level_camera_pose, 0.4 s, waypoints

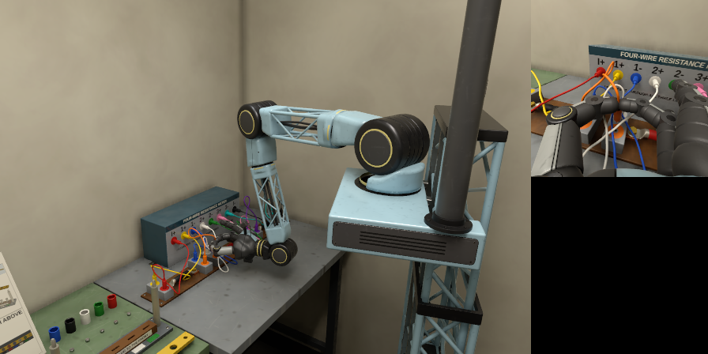R -184 734 1412, -92 6 38, 38 -5 92, 0, tips 0 -13 157, 30 95 177, 0 8 159, -30 95 177. Base. Camera 832, 0 32 95, 100 -1 0
R454683603408506538538495592000t500500500i500500500m500500500r500500500 B500500500

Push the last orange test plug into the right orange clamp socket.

R456684601408507538538495592000t500519487m500469476
